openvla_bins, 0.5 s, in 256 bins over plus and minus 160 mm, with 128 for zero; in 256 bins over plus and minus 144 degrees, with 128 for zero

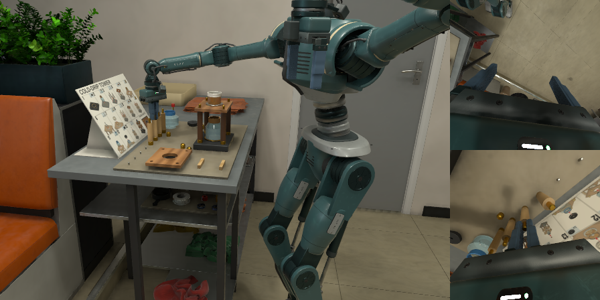R -305 -144 1608, -2 94 34, -63 25 -73, 9. L 164 -151 784, -2 94 34, 23 33 -91, 110. Base. Camera 534, 2 -94 -34

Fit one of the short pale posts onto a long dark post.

128 98 117 128 128 128 0 128 128 128 128 128 128 255 128 128 128
